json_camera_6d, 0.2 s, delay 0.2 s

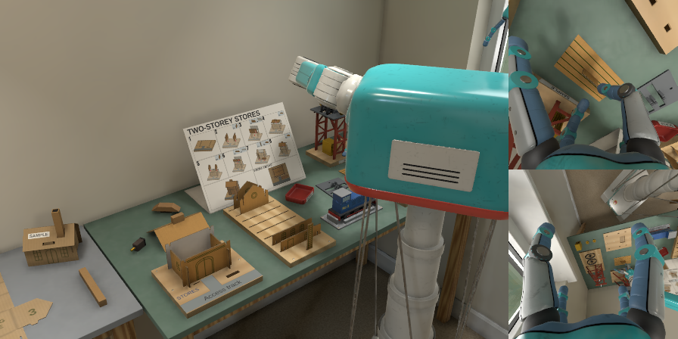R 772 -374 1489, 2 88 47, -92 -17 36, 126, tips 0 -73 123, 72 0 123, 0 72 123, -72 0 123. L 410 -75 1897, 3 88 47, 55 38 -75, 22, tips 0 17 123, 96 0 109, 0 -18 123, -90 0 114. Base. Camera 931, -2 -88 -47
{"right": {"position": [0.772, -0.374, 1.489], "rotation": [-0.393, 0.442, -0.806, -0.919, -0.166, 0.357], "gripper": 0.126, "thumb": [0.000, -0.073, 0.123], "index": [0.072, 0.000, 0.123], "middle": [0.000, 0.072, 0.123], "ring": [-0.072, 0.000, 0.123]}, "left": {"position": [0.410, -0.075, 1.897], "rotation": [0.835, -0.278, 0.476, 0.550, 0.377, -0.745], "gripper": 0.022, "thumb": [0.000, 0.017, 0.123], "index": [0.096, 0.000, 0.109], "middle": [0.000, -0.018, 0.123], "ring": [-0.090, 0.000, 0.114]}, "base": [0.000, 0.000, 0.000]}

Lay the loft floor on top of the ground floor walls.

{"right": {"position": [0.772, -0.374, 1.492], "rotation": [-0.393, 0.441, -0.807, -0.919, -0.166, 0.357], "gripper": 0.126, "thumb": [0.000, -0.073, 0.123], "index": [0.072, 0.000, 0.123], "middle": [0.000, 0.072, 0.123], "ring": [-0.072, 0.000, 0.123]}, "left": {"position": [0.410, -0.047, 1.920], "rotation": [0.831, -0.282, 0.479, 0.555, 0.381, -0.739], "gripper": 0.022, "thumb": [0.000, 0.018, 0.123], "index": [0.096, 0.000, 0.108], "middle": [0.000, -0.018, 0.123], "ring": [-0.093, 0.000, 0.111]}, "base": [-0.001, 0.000, 0.000]}
